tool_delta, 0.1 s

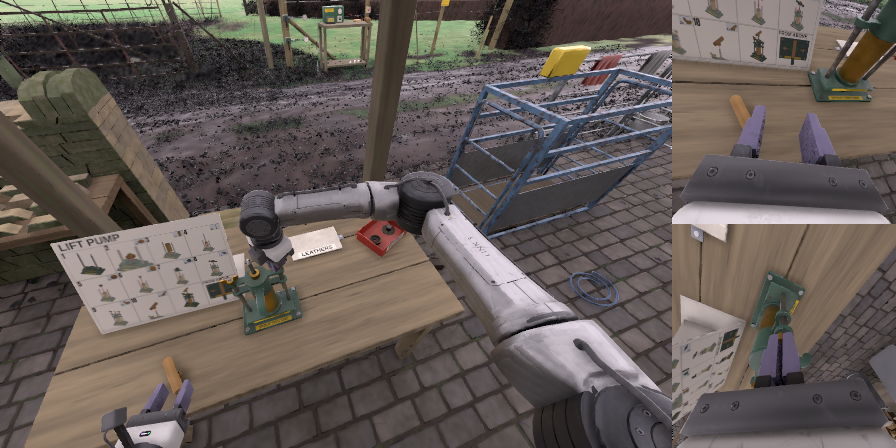R -150 505 328, 1 100 0, 81 -1 -59, 3. L -357 632 75, -11 37 92, 99 0 12, 43. Base. Camera 1515, 0 74 67, 100 0 0

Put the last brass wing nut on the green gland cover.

R500500504500500500540 L500500500 B500500500
